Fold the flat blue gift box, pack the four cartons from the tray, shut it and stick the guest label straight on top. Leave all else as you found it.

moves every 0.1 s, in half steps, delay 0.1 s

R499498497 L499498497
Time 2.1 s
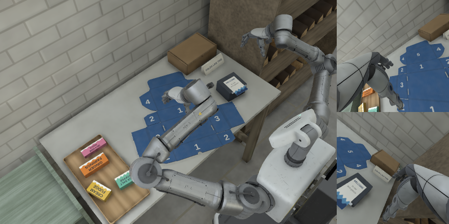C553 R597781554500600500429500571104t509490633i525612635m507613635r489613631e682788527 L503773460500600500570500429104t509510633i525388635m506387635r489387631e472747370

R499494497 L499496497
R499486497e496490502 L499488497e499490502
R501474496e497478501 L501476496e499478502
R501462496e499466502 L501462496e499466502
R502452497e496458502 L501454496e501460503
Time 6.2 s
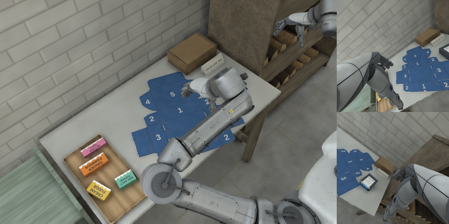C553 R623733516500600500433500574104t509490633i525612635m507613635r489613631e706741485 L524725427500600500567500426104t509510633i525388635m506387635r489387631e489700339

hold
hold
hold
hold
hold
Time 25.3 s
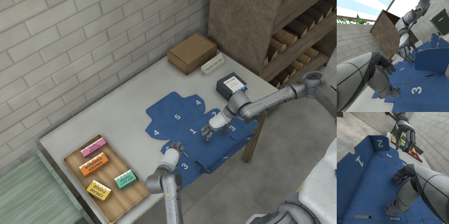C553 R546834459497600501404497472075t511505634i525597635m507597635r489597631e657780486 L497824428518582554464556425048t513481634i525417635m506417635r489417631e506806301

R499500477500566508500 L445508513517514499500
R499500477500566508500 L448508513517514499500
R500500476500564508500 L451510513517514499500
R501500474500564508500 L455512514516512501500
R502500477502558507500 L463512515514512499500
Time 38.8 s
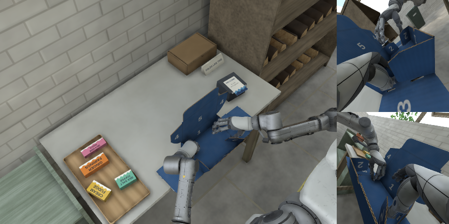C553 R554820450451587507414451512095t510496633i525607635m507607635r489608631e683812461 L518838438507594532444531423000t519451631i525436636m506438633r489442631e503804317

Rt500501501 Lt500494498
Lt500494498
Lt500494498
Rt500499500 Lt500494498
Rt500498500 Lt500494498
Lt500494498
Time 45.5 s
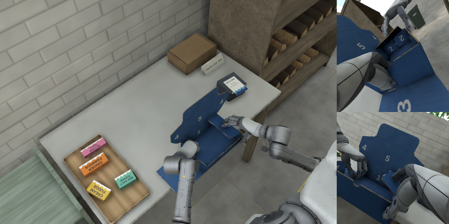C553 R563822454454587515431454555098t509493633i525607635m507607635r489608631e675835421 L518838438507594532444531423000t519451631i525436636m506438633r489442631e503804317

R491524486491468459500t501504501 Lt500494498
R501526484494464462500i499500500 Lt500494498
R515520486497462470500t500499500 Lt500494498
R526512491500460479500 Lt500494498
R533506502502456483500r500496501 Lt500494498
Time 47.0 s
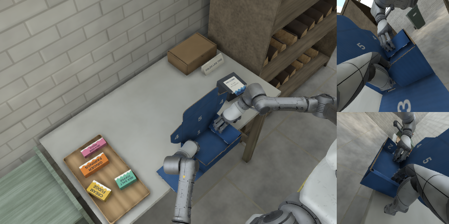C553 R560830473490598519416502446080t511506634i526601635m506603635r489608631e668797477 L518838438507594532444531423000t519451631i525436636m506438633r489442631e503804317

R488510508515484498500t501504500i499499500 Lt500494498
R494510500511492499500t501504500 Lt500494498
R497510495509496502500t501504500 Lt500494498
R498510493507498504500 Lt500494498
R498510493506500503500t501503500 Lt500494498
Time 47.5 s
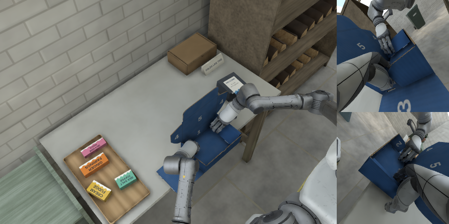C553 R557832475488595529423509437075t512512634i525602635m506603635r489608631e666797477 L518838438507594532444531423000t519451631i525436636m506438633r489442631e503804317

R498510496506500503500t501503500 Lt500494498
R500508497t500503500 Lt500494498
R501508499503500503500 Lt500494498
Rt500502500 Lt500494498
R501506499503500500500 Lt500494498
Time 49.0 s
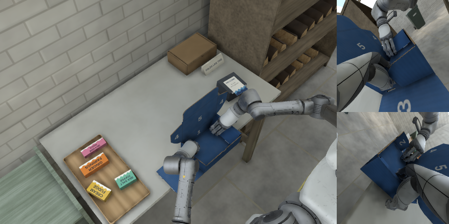C553 R557835474484593534423510437068t513518634i525603635m506603635r489608631e668800474 L518838438507594533444531423000t519451631i525436636m506438633r489442631e503804317

R501500499501500501500t501514497i499487501m500494500r500497501 Lt500494498
Rt502529493i499479501m500490500r500495501 Lt500494498
R501498501501500501500t503536488i499474499m500488499r500493501 Lt500494498
Rt501524491i499477499 Lt500494498
Rt502527489i499478495m500485498r500496500 Lt500494498
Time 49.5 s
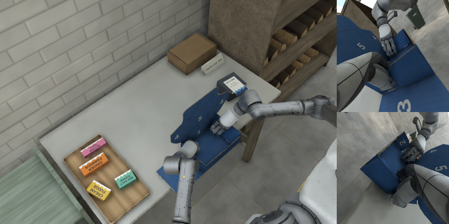C553 R557835474483592535423510438031t517541629i524585636m506591634r489602632e669801474 L518838438507594532444531423000t519451631i525436636m506438633r489442631e503804317

R498496496t502526489i499479495m500486498r500496500 Lt500494498
Rt502526488i499478495m500489499r500496500 Lt500494498
Rt502528487i499479495m500493499r500496500 Lt500494498
Rt502528486i499481495r500496499 Lt500494498
Rt502529486i499483496m500495500r500496499 Lt500494498
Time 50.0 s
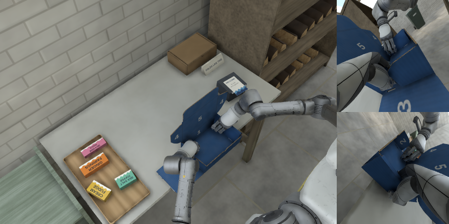C553 R558835475483592535422510438015t518545630i525577634m506577633r489596632e669800474 L518838438507594532444531423000t519451631i525436636m506438633r489442631e503804317

R494496492500498500500t502528486r500495499 Lt500493498
Rt502528485i498485496m500496499r500494500 Lt500493498
R492498491t502529485i498486496m500496499r500494500 Lt500493498
Rt502529485r500494500 Lt500493497
Rt502529484r500494499 Lt500493497
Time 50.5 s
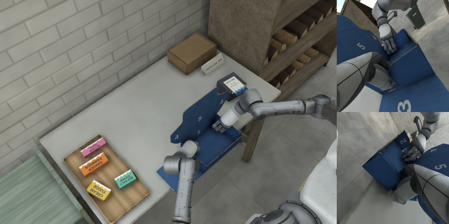C553 R558835475484592536423510437006t519548630i524570634m506572633r489587631e669800475 L517837437507594532444530423000t519451631i525436636m506438633r489442631e503804317

Rt501529484m500497499r500494499 Lt500493497
Rt501529484i500488497m500496499r500494500 Lt500493498
Rt501529484r500495500 Lt500493498
Rt501529484r500495500 Lt500493498
Rt501529483r500495500 Lt500493498
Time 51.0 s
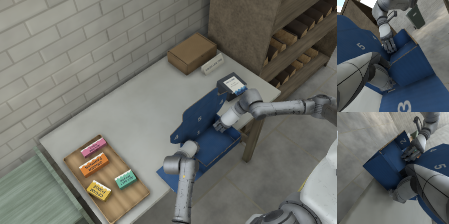C553 R558835475483592536423510437004t519549630i525569634m507570633r489578631e669800475 L517838437507594532444531423000t518451631i525437636m506438633r489442631e503804317

Rt501529483 Lt500493498
Rt501529483r500496500 Lt500493497
Rt501529483r500496499 Lt500493497
R494500489505498510500t498521489i499493498m500499500 Lt500493497
R498502490516496525500t497516492i499497499m500501500r499498500 Lt500493498
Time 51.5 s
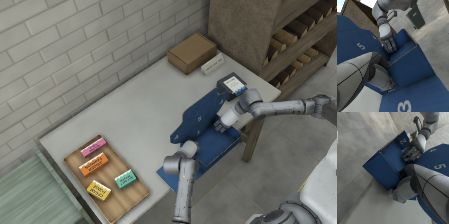C553 R558835475483592536423510437005t519549631i525569634m507570633r489571630e670801474 L517838437507594532444531423000t519452631i524437636m506438633r489442631e503804317

R501502490525494535500t497513494i499499499m500502500r499500501 Lt500493498
R502504491528490541500t496511496i500501500r500500501 Lt500493498
R502508491526490540500t496509496m500502501r500499500 Lt500493498
R502510491526490537500t496509496 Lt500493498
R501514493521494527500t500509497i499495499m500500501 Lt500493498
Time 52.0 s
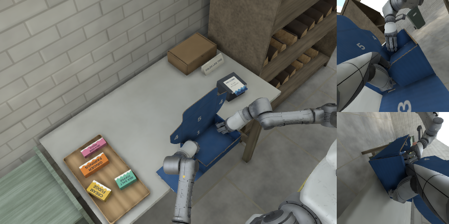C553 R558835475455573551425500434009t518547631i525571634m507573634r489570631e684810463 L517838437507594532444531423000t519451631i525437636m506438633r489442631e503804317

R500524494515496516500t500509497 Lt500493498
R500532497t500508497i500497499 Lt500493497
R499534499t499500500i500501501 Lt500493497
R500538500509496508500t498490502i501503502m500498501r500501501 Lt500493497
R501538501t498488502i501504502 Lt500493498
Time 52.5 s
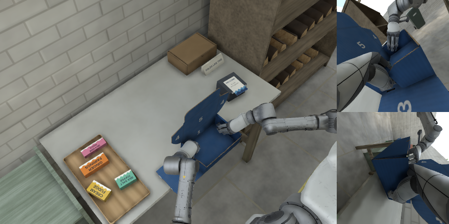C553 R557834474450569553426498433012t517542633i524568634m507572634r488570630e685811462 L517837437507594533444531423000t519451631i525437636m506438633r489442631e503804317

Rt498489501 Lt500493498
R502536507t499494500i500501500 Lt500494498
Rt500498500 Lt500494498
Lt500493498
Lt500493498
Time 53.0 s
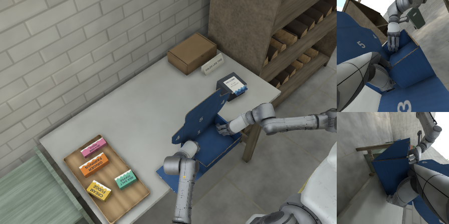C553 R557835473450570551427497432024t515530634i525571635m507571635r488571631e685811462 L517837437507594533444531423000t519451631i525436636m506438633r489442631e503804317

Lt500493498
Lt500494498
R500526508512498508500t500497500i500503500m500504500r500504500 Lt500494498
R499508507509498505500t499494500i500507500m500507500r500507500 Lt500494498
R496488507504498504500t499491500i500510500m500510500r500510500e499502501 Lt500494498
R496466504499498501500t498489500i500511500m500510500r500511500e492488515 Lt500494498
R501438501490500496500t498490500i500509500m500509500r500509500e489468533 Lt500494498
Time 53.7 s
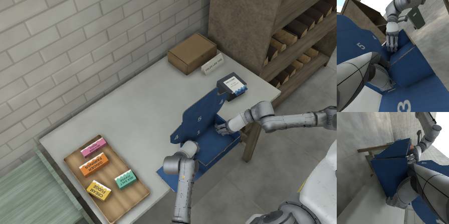C553 R557832474452572550427498432043t514521634i525581635m507581635r488582632e683809465 L517838437508594532444531423000t519451631i525437636m506438633r489442631e503804317

R506414500477504490500i500506500m500506500r500506500e483446549 Lt500494498
R510412498467510486500 Lt500493498
R511420497460514485500 Lt500493498
R507444490457524485500 Lt500493498
R490472481458536487500 Lt500493498
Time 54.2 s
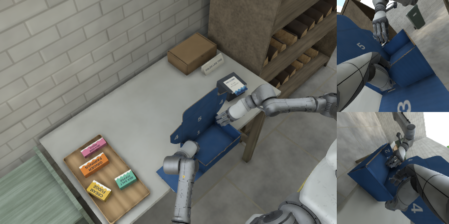C553 R559814472465589530419488442056t513515634i525587635m507587635r488587632e679797476 L517838437508594532444531423000t519451631i525437636m506438633r489442631e503804317

R476492470461548487500 Lt500493498
R467498462465556488500 Lt500493498
R464500459470558489500 Lt500494498
R465500461471560490500 Lt500494498
R474508469477558490500 Lt500494498
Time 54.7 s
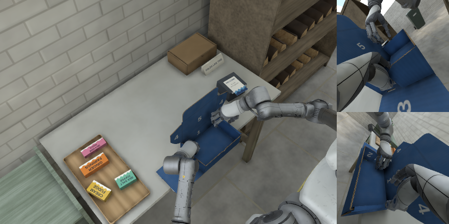C553 R552813463485598512401486490056t513515634i525587635m507587635r488587632e661807469 L517838437508594532444531423000t519451631i525436636m506438633r489442631e503804317

R485520481482552490500 Lt500494498
R495544490487544491500 Lt500494498r500502499
R500570497488540492500 Lt500494498
R501586499491534492500 Lt500494498
R501588499495526493500 Lt500494498
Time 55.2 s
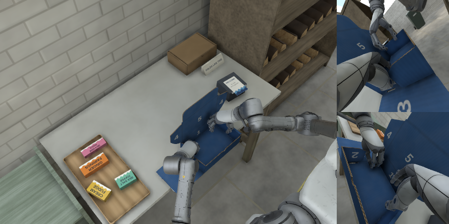C553 R551826460496600502405496531056t513515634i525587635m507587635r488587632e654817458 L517838437508594532444531423000t519451631i525436636m506438633r489442631e503804317

R501576499498516496500 L507512501500502500500t500497499i499506498r500501500
R503556500 L510504504500506503500t500501500i500501500r500500501
R503536500500502500500 L516492509502512507500i500499500m500499500r500499500
R503524500 L522474517505520515500
R503528500t500501500 L527466524507526519500t500499499i500499499m500498500r500498499
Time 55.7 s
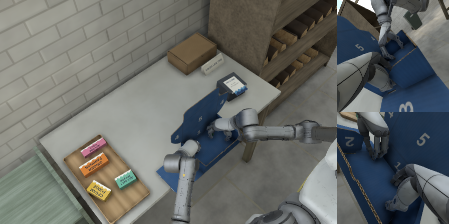C553 R550837459499600501407498538056t513514634i525587635m507587635r488587632e656821453 L520836439505594533437528428002t518454632i525435637m506437633r489442631e502802319

L526470531507528525500t500500499m500498500r500498500
L523482534506532529500t499505500i500495500m500495500r500494500
Rt500502500 L519488536508534534500t497514502i500491500m500490501r500490500
L512490538509532535500t496522503i500490500m500487502r500490500
L506492538510528536500t496526502i500490500m500487502r500489500
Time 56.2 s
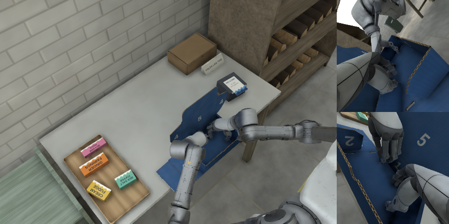C553 R550837460499600501407499538057t513513633i525587635m507586635r488587632e655821453 L524830447490591540414512450024t516467633i524427636m506427634r489431631e498796332

L500494533509522529500t496522501m500493501r500489500
Rt500503501 L497496519504516517500t498515500i500497500
Rt500504501 L496494507m500501500
L496488499499500499500t499504500
Rm500500501 L499476486498490487500t500502500
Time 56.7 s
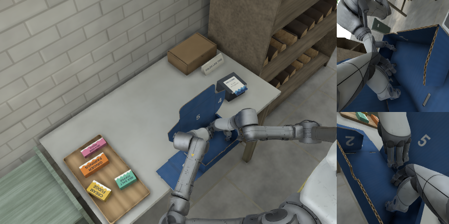C553 R550837460499600501407499538057t513514634i525587635m507587635r488587632e655821453 L524829452483588545408502461050t512487634i524421636m506420635r489420631e497793337

L501458466497476473500t500499500
Rt501504501 L500442452495464463500t499504500i500494500m500494500r500493500
L495432452493458456500t499507499i500490500m500490500r500490500
Rt501505501 L488434454495454455500t499507500i500488500m500488500r500488500
L480448450498450455500t499505500i500489500m500489500r500489500
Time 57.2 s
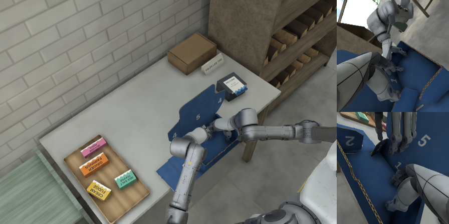C553 R550837460500600501407499538056t513514634i525587635m507587635r488587632e655821453 L523814441498592538428525435066t512493633i525411636m506411635r489411631e496794324

L472468435503450455500t499505501i500489500m500489500r500489500
Rm500501500 L463488416512452454500t499507500i500489499m500489500r500489500
L453500399517454454500t499509500i500489500m500489500r500489500
Rt501505500 L446504387520458454500i500493500
L441506380522462455500e576512343
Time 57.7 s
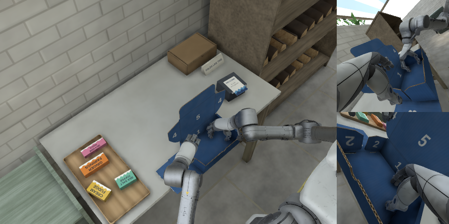C553 R550837459500600501407500538056t513514634i525587635m506587635r488587632e655820453 L514810419517585551476553419094t510504634i525393636m506394636r489393631e507802290

Rt501505500 L441506377522466458500t500501500e578498353
L454506405517474467500
Ri501499500 L476504452508486483500
hold
L500502503
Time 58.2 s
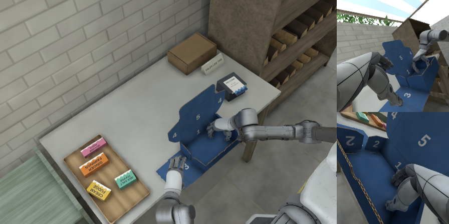C553 R550837459500600501407499538056t513514634i525587635m507587635r488587632e655820453 L505810401524573564504565424096t510505634i525393636m506393636r489393631e519802268

Rt501506501
Ri500499501 L495518479504490493500
L483548441511474475500
Rt501507500 L475576411515462462500
L474590404516458458500
